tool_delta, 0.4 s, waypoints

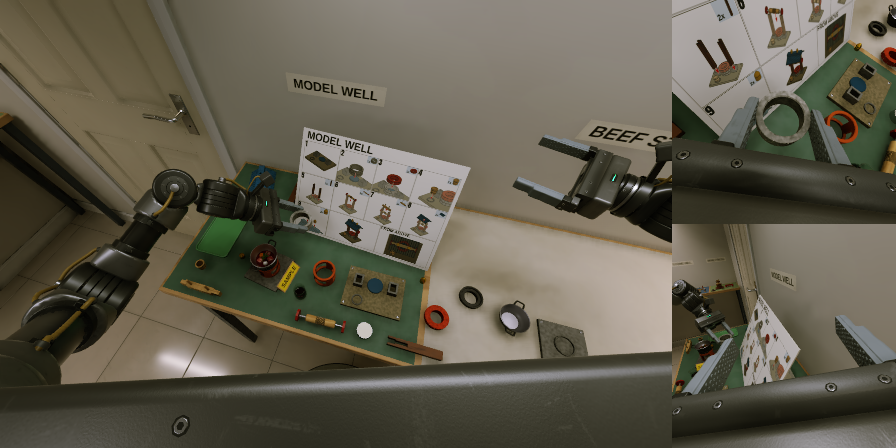R 368 350 373, -77 7 64, 62 -15 77, 110. L -94 579 406, 77 61 18, 23 0 -97, 56. Base. Camera 707, 0 83 56, 100 0 0

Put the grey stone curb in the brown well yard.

R500500500 L544606595483500513490 B500500500
